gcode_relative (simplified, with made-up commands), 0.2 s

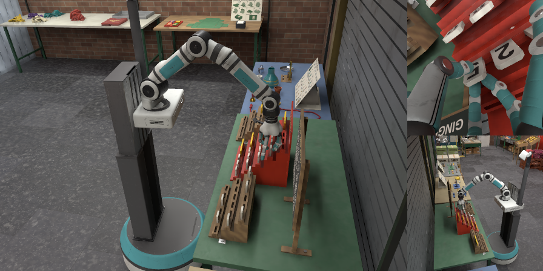R 657 -140 216, 5 -1 -100, 100 -7 5, 19, tips 0 -17 146, 97 -32 141, 10 15 146, -10 14 146, -103 -34 137. Base. Camera 569 -1501 1144, -15 83 -54, 99 15 -5

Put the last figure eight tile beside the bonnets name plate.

G91 G1 X-0.2 Y0.1 Z2.5 A0.0 B0.0 C0.0 S20.1
M100 (index) 4.4 -1.2 -3.3
M100 (middle) -0.3 -1.4 0.8
M100 (ring) 1.1 -0.2 0.7
M100 (little) -4.2 -1.5 -3.6
